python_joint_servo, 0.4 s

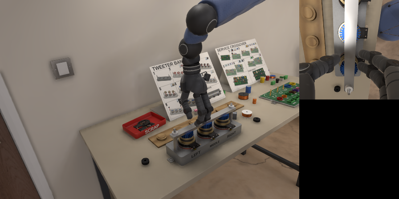R joints 123 13 -114 103 -68 30 11, 701 55 999, -4 0 -100, -98 21 4, 37, tips 0 -31 176, 15 29 178, -15 29 178. Torso joints 581. Base. Camera 296 594 1382, 71 -58 -40, -66 -74 -11
arm.servo_j([2.148, 0.232, -1.989, 1.797, -1.180, 0.525, 0.188])
arm.gripper.move(0.037)
arm.move_thumb(0.000, -0.031, 0.176)
arm.move_index(0.015, 0.029, 0.178)
arm.move_middle(-0.015, 0.029, 0.178)
torso.move(0.581)
base.move(0.000, 0.000, 0.000)

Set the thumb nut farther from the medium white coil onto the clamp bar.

arm.servo_j([2.138, 0.098, -1.954, 1.609, -1.225, 0.580, 0.393])
arm.gripper.move(0.039)
arm.move_thumb(0.000, -0.030, 0.176)
arm.move_index(0.015, 0.030, 0.178)
arm.move_middle(-0.015, 0.030, 0.178)
